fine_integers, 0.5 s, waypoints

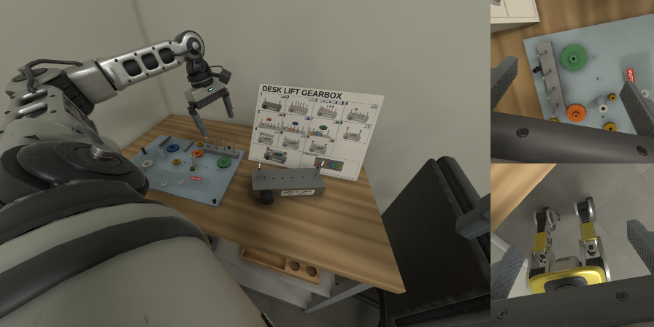R 300 -99 324, 0 0 -100, 0 -100 0, 110. L 377 465 200, 13 -20 -97, -99 -7 -12, 110. Base. Head 45 43. Camera 99 59 468, 52 52 -68, 71 -71 0
29968,-9948,32387,-31394,14,-9,11000,37694,46491,19990,22335,-20990,3672,11000,0,0,0,7864,7492

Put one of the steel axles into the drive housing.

29971,-9960,32372,-31400,12,-1,11000,44040,47693,12512,27691,-14820,21,11000,0,-2,-2,7840,7495
